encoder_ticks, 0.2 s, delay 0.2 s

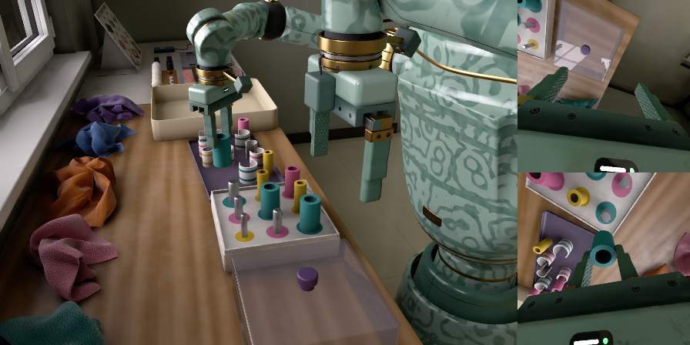R joints 123 37 -97 91 -115 115 -111, 569 -195 181, -1 -2 -100, 80 59 -2, 37. L joints 141 41 -99 91 163 -130 98, 528 229 309, 0 0 -100, 0 100 0, 110. Torso joints 182. Base. Camera 774 638 552, -29 -83 -47, -94 34 -2
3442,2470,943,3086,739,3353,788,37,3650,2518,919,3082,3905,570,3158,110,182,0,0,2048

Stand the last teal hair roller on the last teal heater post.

3435,2438,950,3067,741,3348,804,31,3650,2519,919,3082,3905,570,3158,110,182,0,0,2048
